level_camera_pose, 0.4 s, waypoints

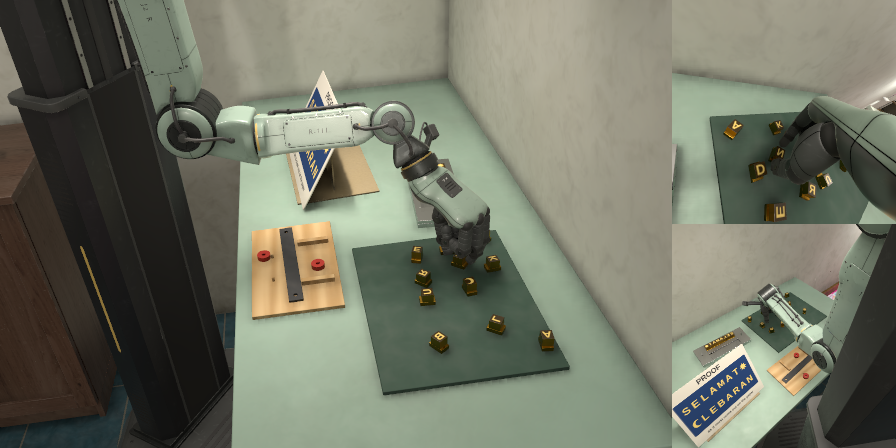R 163 717 939, 0 100 0, 76 0 -65, 13, tips 19 33 149, 21 78 150, 8 53 89, -14 49 79. Base. Camera 757, -5 56 83, 100 8 0
R541679485500600500576500435013t500500500i500500500m500500500r500500500 B500500500

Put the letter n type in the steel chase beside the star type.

R541680485500600500576500435000t500505500i501491499
